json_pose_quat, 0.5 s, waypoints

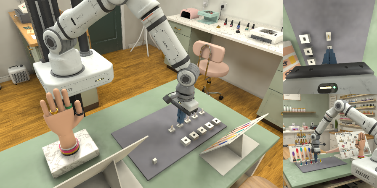R 583 284 906, 0 0 -100, -100 1 0, 0. Base. Camera 975 -214 1478, -66 48 -58, 59 81 0
{"arm": {"position": [0.583, 0.284, 0.906], "rotation": [0.001, 0.703, -0.711, 0.001], "gripper": 0.000}, "base": [0.000, 0.000, 0.000]}

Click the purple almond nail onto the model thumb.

{"arm": {"position": [0.574, 0.258, 0.980]}}
